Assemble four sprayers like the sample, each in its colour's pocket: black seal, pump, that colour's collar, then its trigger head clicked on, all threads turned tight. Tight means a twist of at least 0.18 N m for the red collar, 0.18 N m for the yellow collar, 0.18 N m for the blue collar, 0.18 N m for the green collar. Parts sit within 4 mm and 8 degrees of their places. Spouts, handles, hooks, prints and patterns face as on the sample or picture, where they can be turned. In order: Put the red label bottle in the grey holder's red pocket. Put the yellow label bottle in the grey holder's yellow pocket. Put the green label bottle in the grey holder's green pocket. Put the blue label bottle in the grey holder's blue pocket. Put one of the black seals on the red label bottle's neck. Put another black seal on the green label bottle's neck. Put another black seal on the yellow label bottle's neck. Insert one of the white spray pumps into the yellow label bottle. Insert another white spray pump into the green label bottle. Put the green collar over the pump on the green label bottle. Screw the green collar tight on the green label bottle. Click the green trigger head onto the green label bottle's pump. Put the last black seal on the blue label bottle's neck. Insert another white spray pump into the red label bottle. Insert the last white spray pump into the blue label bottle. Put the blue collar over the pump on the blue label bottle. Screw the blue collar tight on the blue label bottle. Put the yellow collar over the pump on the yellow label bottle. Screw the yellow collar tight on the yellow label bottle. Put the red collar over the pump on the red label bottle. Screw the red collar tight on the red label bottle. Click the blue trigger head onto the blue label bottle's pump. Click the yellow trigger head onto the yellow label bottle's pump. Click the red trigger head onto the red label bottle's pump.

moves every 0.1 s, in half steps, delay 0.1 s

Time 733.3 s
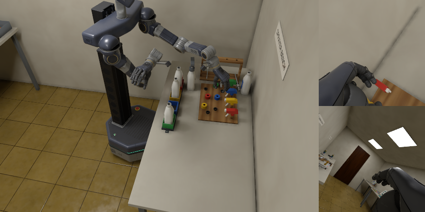C544 R473738528471565430475424440096t515488623i521606624m504606625r487607622l472604602e466792608 L591773560500600497420502560037t515479624i524427626m507427626r490460566l479461559e534746643

R484500477500476500500 L548492535486484503500
R482502471500472500500 L557492542484480503500
R480502465500468498500 L567492547482476503500
R477500460500466498500 L573492551480474505500
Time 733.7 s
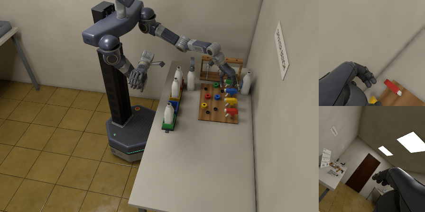C544 R470738521485565426487424436096t515488623i521606624m504606625r487607622l472604602e463794606 L603771567499599486413506548037t515479624i524427626m507427626r490460566l479461559e538748648

R475500458498464500500 L578494556480474505500
R475502456498462500500 L580494558480472505500
R475504454500462500500 L578496558480472505500
R475502454500464498500 L574498559480474503500
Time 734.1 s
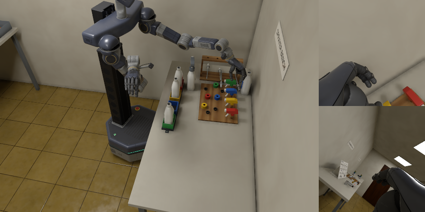C544 R466739511506565424505424435096t515488623i521606624m504606625r487607622l472604602e462795600 L621770579500596471404508528037t515479624i524427626m507427626r490460566l479461559e541747654

R475504452500464498500 L568502565480474503500
R475506452498464498500 L563506571478472504500
R473512452498462498500e496488416 L557514578478472504500
R471522454500460500500e485490421 L550518584480472505500
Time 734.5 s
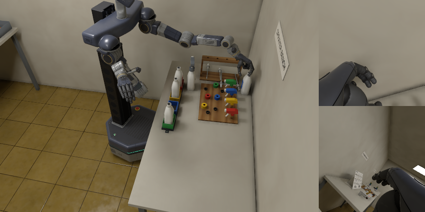C544 R462740500526565429522424439096t515488623i521606624m504606625r487607622l472604602e463794584 L636771593504589456400508506037t515479624i524427626m507427626r490460566l479461559e544746660

R472536470498462500500e467502450 L546520585480474505500
R473550488498464498500 L542520583480474503500
R478552500500466498500 L537522577482476503500
R482548503500470498500 L532518564484480503500
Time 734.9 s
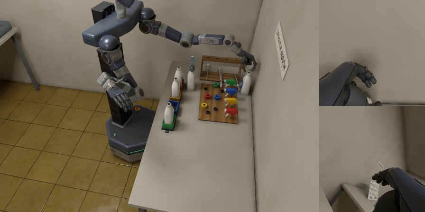C544 R456750495545565438538424448096t515488623i521606624m504606625r487607622l472604602e457794572 L647776611512582444401504485037t515479624i524427626m507427626r490460566l479461559e545752669

R484540501500478498500 L525514550488484503500
R486530499500484500500 L517512537490488501500
R492516499500490500500 L509508521494492500500
hold
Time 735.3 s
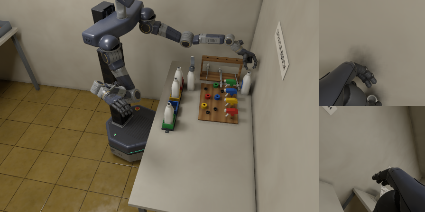C544 R454758495554565446546424455096t515488623i521606624m504606625r487607622l472604602e452796571 L653779621517577438403500474037t515479624i524427626m507427626r490460566l479461559e546754673

hold
hold
L496498502
hold
hold
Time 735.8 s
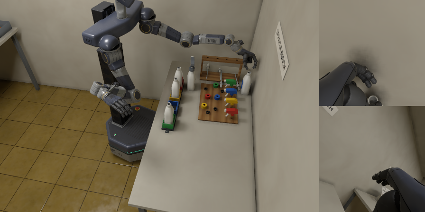C544 R454758495554565446546424455096t515488623i521606624m504606625r487607622l472604602e451796570 L653779621518576438404500473037t515479624i524427626m507427626r490460566l479461559e545755674

R500500502
hold
hold
L496514500
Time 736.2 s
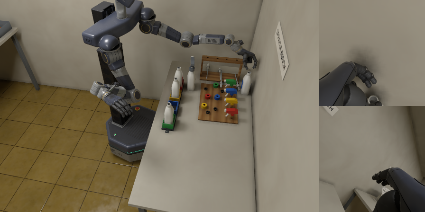C544 R454758495554565447546424455096t515488623i521606624m504606625r487607622l472604602e451797571 L653779621517577438404500473037t515479624i524427626m507427626r490460566l479461559e545755674

L496532500
L498544500500500502500
L498544502
L496534502
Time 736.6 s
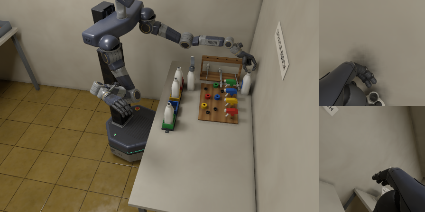C544 R454758495554565446546424455096t515488623i521606624m504606625r487607622l472604602e451797571 L653786621517577438404500473037t515479624i524427626m507427626r490460566l479461559e545756673

R498498502 L496526502
L496512502
hold
hold
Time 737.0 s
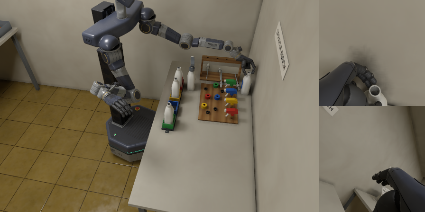C544 R454758495554565446546424455096t515488623i521606624m504606625r487607622l472604602e451797571 L653792621517577438404499473037t515479624i524427626m507427626r490460566l479461559e544758673

L498498502t500496500i500505500m500505500
Lt500488500i500512500m500511500
Lt501495499i500502499m500503499r500500499
Lt500498500i500503500m500503500
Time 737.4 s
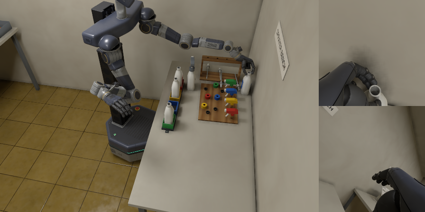C544 R454758495554565446546424455096t515488623i521606624m504606625r487607622l472604602e451797571 L653792621517577438404499473024t515473625i524434626m507434626r490460566l479461559e544758673

Lt500498499i500503499m500502499
Lt501494499i500506499m499505499r500500499l500500499
Lt501489497i499507498m499506498r500500497l500500497
Lt501488497
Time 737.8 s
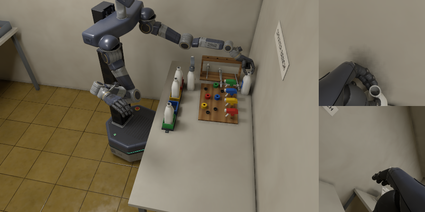C544 R454758495554565446546424455096t515488623i521606624m504606625r487607622l472604602e451797571 L653792621517577438404499473022t515473624i524436625m506435625r490460565l479461559e544758673

Li499506499r500500497l501500497
Lr500500497l501499498
Ll501499498
Lr500500497l500500498
hold
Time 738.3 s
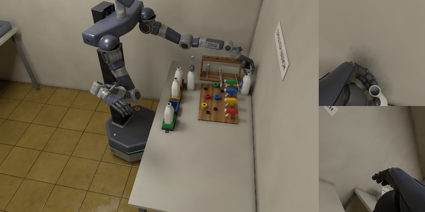C544 R454758495554565446546424455096t515488623i521606624m504606625r487607622l472604602e451797571 L653792621517577438404499473021t515472624i524436625m506436625r490460560l479460554e544758673

L496496502r500499497l500500498
L496488502
L498478502500502500500
L498466502500504500500r500499498l500499499
L496456500500508500500
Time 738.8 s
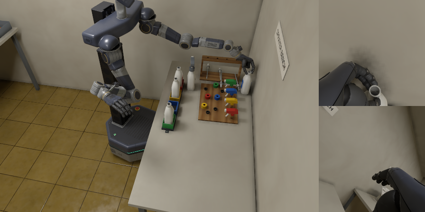C544 R454758495554565446546424455096t515488623i521606624m504606625r487607622l472604602e451797571 L653790621516577438403499474021t515472624i524436625m506436625r490459558l479460552e544757673

L492448497500512498500
L488440497500516500500r499498499l500499499
L478434492500520500500
L467432484500520500500
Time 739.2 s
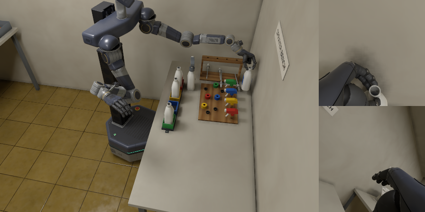C544 R454758495554565446546424455096t515488623i521606624m504606625r487607622l472604602e451797571 L652781620512577437402500481021t515472624i524436625m506436625r490459556l478459551e546753674

L450434472500520500500e501502508
L434440463500522500500
L423454457500520500500
L413464452498518500500
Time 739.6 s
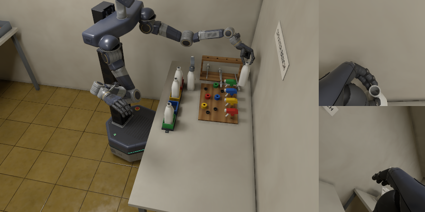C544 R454758495554565446546424455096t515488623i521606624m504606625r487607622l472604602e451797571 L641765614501577436400500498021t515472624i524436625m506436625r490457556l478458551e546754675

L407476449498516502500
L405486447500514502500
L404496445500512500500
L404502445500508500500
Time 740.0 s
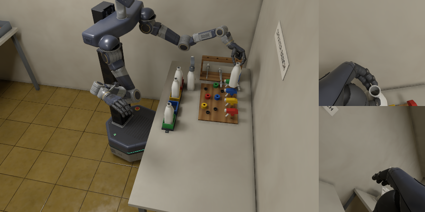C544 R454758495554565446546424455096t515488623i521606624m504606625r487607622l472604602e451797571 L624759604495577436400500509021t515472624i524436625m506436625r490457556l478458551e542763674

L404506445500506500500e477536488
L403510447e477534490
L403512451500500502500
L403512455500496502500
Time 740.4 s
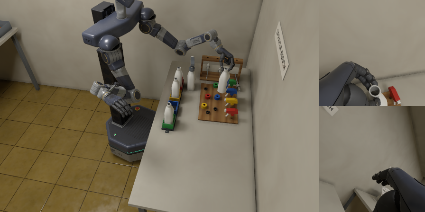C544 R454758495554565447546424455096t515488623i521606624m504606625r487607622l472604602e451797571 L600761590492577437401501514021t515472624i524436625m506436625r490457556l478458551e537772671

L399512459500494500500
L396514465500492500500
L394514473500490500500
L393514479500486500500
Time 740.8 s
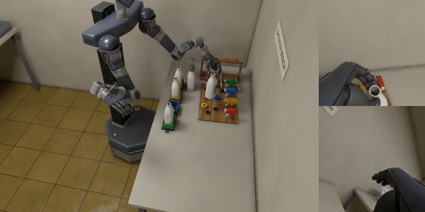C544 R454758495554565447546424455096t515488623i521606624m504606625r487607622l472604602e451797571 L579764581495577436400500509021t515472624i524436625m506436625r490457556l478458551e529780667

L393514487500482500500
L390516492500480502500e465520480
L390516494500478502500e468514476
L390516496500476500500e466510468
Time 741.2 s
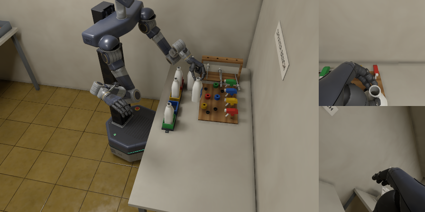C544 R454758495554565447546424455096t515488623i521606624m504606625r487607622l472604602e451797571 L555767577503577436400500496021t515472624i524436625m506436625r490457556l478458551e521786662

L392518497500478500500i499507498
L396516497502484500500
L408514498502492500500
L422514499
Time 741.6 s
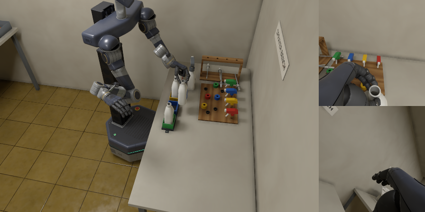C544 R454758495554565447546424455096t515488623i521606624m504606625r487607622l472604602e451797571 L531771575514576437402501480020t515472624i524436625m506436625r490457556l478458551e513788655

L440512500
L458508501
L478504502
hold
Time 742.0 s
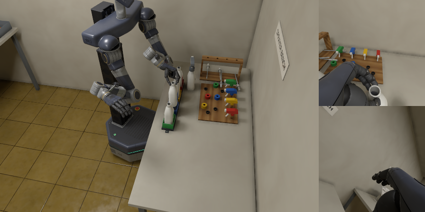C544 R454758495554565447546424455096t515488623i521606624m504606625r487607622l472604602e451797571 L518774575514577437402501479020t515472624i524436625m506436625r490457556l478458551e508789652

L500500502
hold
hold
hold
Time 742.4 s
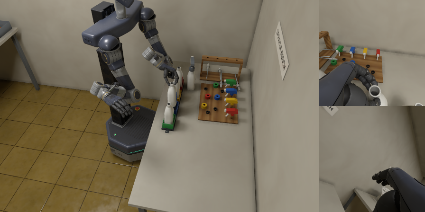C544 R454758495554565447546424455096t515488623i521606624m504606625r487607622l472604602e451797571 L517774575514577437402500479020t515472624i524436625m506436625r490457556l478458551e507789651

L502510502500500502500
L506522500500500504500
L504526500e501508516
L502526502
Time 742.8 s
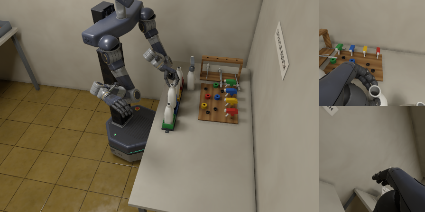C544 R454758495554565447546424455096t515488623i521606624m504606625r487607622l472604602e451797571 L518778574513577438402499479020t515472624i524436625m506436625r490457556l478458551e507790653

L498530504
L498534504
L500532502
L500528502
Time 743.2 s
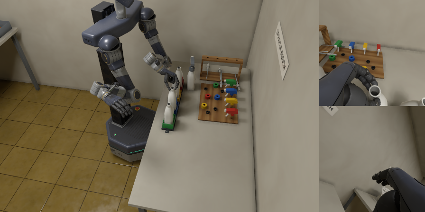C544 R454758495554565447546424455096t515488623i521606624m504606625r487607622l472604602e451797571 L518784574513577437402499479020t514472624i524436625m506436625r490457556l478458551e506793657

L500520504
L500514504
hold
L498500502
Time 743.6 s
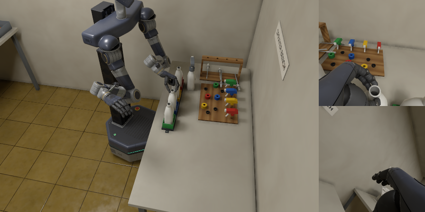C544 R454758495554565447546424455096t515488623i521606624m504606625r487607622l472604602e451797571 L518789574513577437402499479020t514472624i524436625m506436625r490457556l478458551e504796661

hold
hold
L500500502t500492498i499506498m501503499
Lt500497500i500502500m500501500
Lt500501500i500499500m500499500
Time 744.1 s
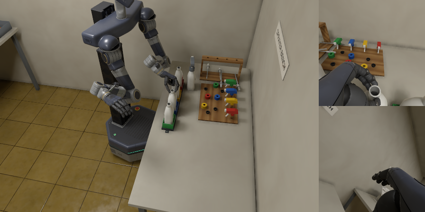C544 R454758495554565447546424455096t515488623i521606624m504606625r487607622l472604602e451797571 L518789574513577437402499479021t514472624i524436625m506436625r490457556l478458551e504796661

L500498504t500502500i500497500m499498500
L497486508t500503500i500496500m500497500
L497474512500502500500t500504500i500496500m500496500
L497468514502506498500t501505500i500494500m500494500r500502504l500502504
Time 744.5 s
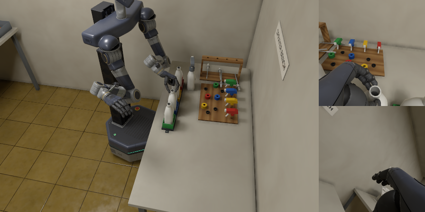C544 R454758495554565447546424455096t515488623i521606624m504606625r487607622l472604602e451797571 L518788575513577437402499479026t514474624i524433625m506434625r490457556l478458551e504795661

L501466514502512496500m500495500r500501504l500501503
L509466517502518494500r500502507l501502506
L515468519505524492500r500500504l501500503
L525470520505530490500m500499500r500500504l500500503e526498528
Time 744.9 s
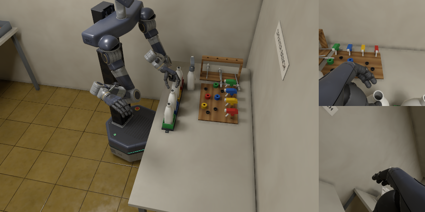C544 R454758495554565447546424455096t515488623i521606624m504606625r487607622l472604602e451797571 L518781577509578438401502488036t515479624i524428625m506428625r490459560l478460554e506794661

L535470522505532490500r500500502l500500502
L541474523505534488500r500500502
L545478523505534488500
L547484521505534488500r500500501l501500501
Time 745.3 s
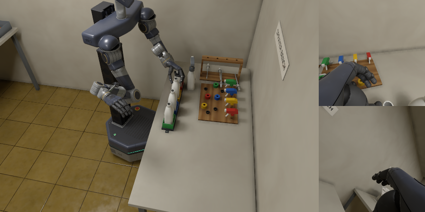C544 R454758495554565447546424455096t515488623i521606624m504606625r487607622l472604602e451797571 L525775582500580440401509512037t515479624i524427625m506427625r490459564l478460558e511794668

L547488521505536488500r500501501
L549490521505536488500
L551492520507534488500r500501501l500501501
L551494518507534488500
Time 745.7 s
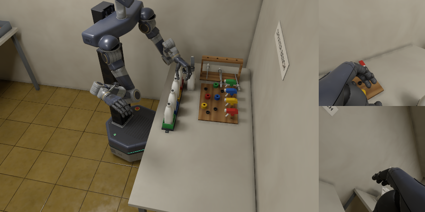C544 R454758495554565447546424455096t515488623i521606624m504606625r487607622l472604602e451797571 L535772586492583445409517539037t515479624i524427625m506427625r490460566l479460559e514794676

L549496517505534488500
L549498519505534488500
L549502523505536488500
L544508525505536488500
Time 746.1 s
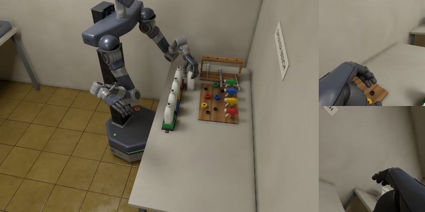C544 R454758495554565447546424455096t515488623i521606624m504606625r487607622l472604602e451797571 L545772590486586451422521559037t515479624i524427625m506427625r490460566l478461560e520792682

L542512527505534488500e522482528
L540516529507534488500
L538520531507536488500
L534522530505536488500
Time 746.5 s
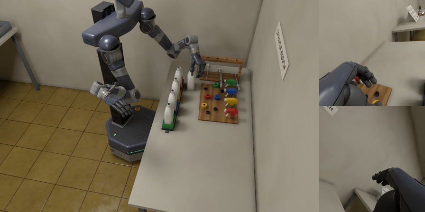C544 R454758495554565447546424455096t515488623i521606624m504606625r487607622l472604602e451796571 L556775596481590461445524580037t515479624i524427625m506427625r490460566l478461560e524788688

L532524532505534488500
L530528532505534488500
L528528534505536486500
L528530532507536486500
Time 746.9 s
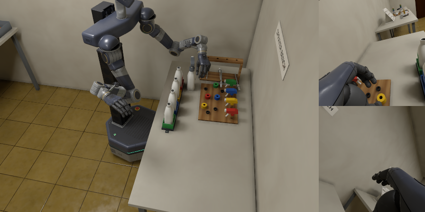C544 R454758495554565447546424455096t515488623i521606624m504606625r487607622l472604602e451797571 L564781603479593470471524593037t515479624i524427625m506427625r490460566l478461560e528785691

L528530532507534488500
L526532532507534488500
L526534532505534486500
L524534530505536486500
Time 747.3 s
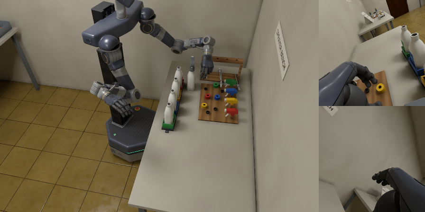C544 R454758495554565446546424455096t515488623i521606624m504606625r487607622l472604602e451797571 L570788611481596480499521598037t515479624i524427625m506427625r490460566l478461560e532780692

L522534530507536488500
L522536530507534488500
L522540528505534486500
L520542525505534486500
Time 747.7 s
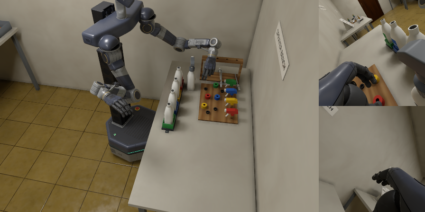C544 R454758495554565446546424455096t515488623i521606624m504606625r487607622l472604602e451797571 L575795617485598487523516596037t515479624i524427625m506427625r490460566l478461560e536775691

L518542523507534488500
L517544521507534488500
L513544519505534488500
L507542513505530488500
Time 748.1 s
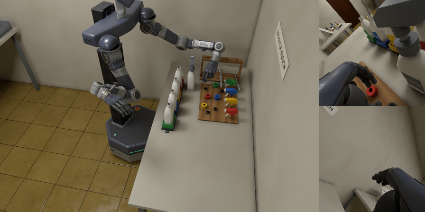C544 R454758495554565446546424455096t515488623i521606624m504606625r487607622l472604602e451797571 L581806623492600496552508585037t515479624i524427625m506427625r490460566l478461560e539770688

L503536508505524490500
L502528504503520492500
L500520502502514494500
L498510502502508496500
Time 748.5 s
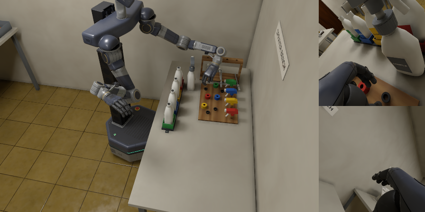C544 R454758495554565446546424455096t515488623i521606624m504606625r487607622l472604602e451797571 L582814625498600499567502575037t515479624i524427625m506427625r490460566l478461560e541768684

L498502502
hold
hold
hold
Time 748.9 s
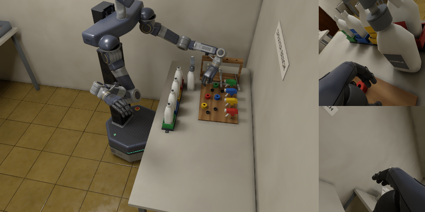C544 R454758495554565446546424455096t515488623i521606624m504606625r487607622l472604602e451797571 L582816625500600501571499571037t515479624i524427625m506427625r490460566l478461560e541767683

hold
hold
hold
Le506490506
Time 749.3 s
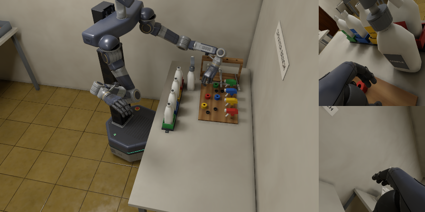C544 R454758495554565446546424455096t515488623i521606624m504606625r487607622l472604602e451797571 L582816625500600501571499571037t515479624i524427625m506427625r490460566l478461560e541767683

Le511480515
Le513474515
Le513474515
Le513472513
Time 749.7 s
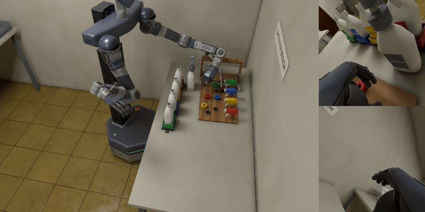C544 R454758495554565446546424455096t515488623i521606624m504606625r487607622l472604602e451796571 L582816625500600501571499571037t515479624i524427625m506427625r490460566l478461560e543764686

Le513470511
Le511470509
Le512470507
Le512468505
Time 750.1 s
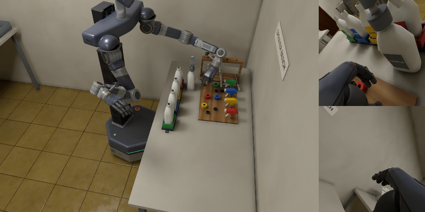C544 R454758495554565446546424455096t515488623i521606624m504606625r487607622l472604602e451797571 L582816625500600501570499571037t515479624i524427625m506427625r490460566l478461560e545758689

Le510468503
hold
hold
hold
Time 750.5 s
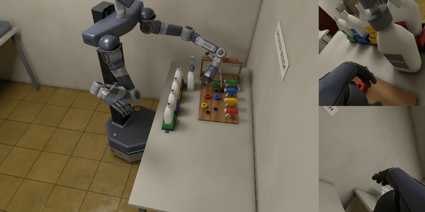C544 R454758495554565446546424455096t515488623i521606624m504606625r487607622l472604602e451797571 L582816625500600501570499571037t515479624i524427625m506427625r490460566l478461560e547752690

L500496500500496500500m500501500
L502494498500490500500e502492504
L504492498500486500500
L506492500500482500500
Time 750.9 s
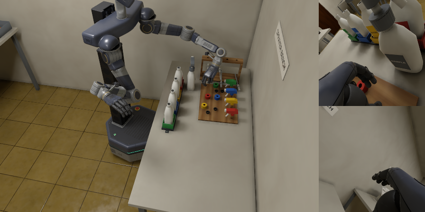C544 R454758495554565446546424455096t515488623i521606624m504606625r487607622l472604602e451797571 L583815625500600501568499573037t515479624i524427625m506427625r490460566l478461560e548751691

L506494498498478500500
L508494499498474500500
L510492497500470500500
L512492495500466500500
